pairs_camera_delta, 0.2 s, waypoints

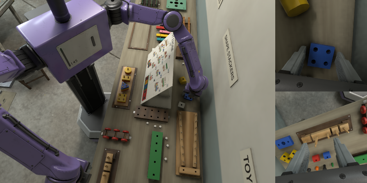R -204 323 628, -1 50 87, 30 -83 48, 56. L 333 22 1062, 6 33 94, 93 31 -17, 66. Base. Camera 950, 1 -50 -87

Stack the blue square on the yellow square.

R: position x=+0 y=+0 z=+0 | L: position x=+0 y=+3 z=+4 rotation rx=-0.1 ry=+0.1 rz=+0.0 | base forward=+0 left=+0 turn_left=+0.0
